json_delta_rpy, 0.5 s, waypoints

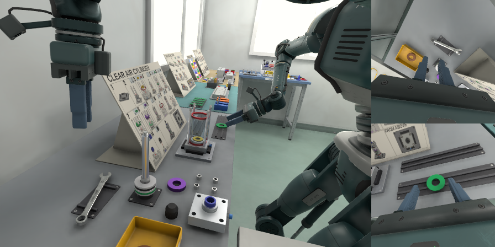R 342 -298 823, 83 -2 -55, -3 -100 0, 68. L 610 303 1005, 3 6 -100, 38 -92 -5, 25. Base. Camera 376 608 1143, 16 -92 -37, -98 -20 7

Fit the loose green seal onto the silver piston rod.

{"right": {"position": {"x": 0.8, "y": 0.0, "z": 0.1}, "grip": 0.59}, "left": {"position": {"x": 3.5, "y": -2.7, "z": 5.6}, "rotation": {"roll": -3.0, "pitch": 1.3, "yaw": 0.6}}}
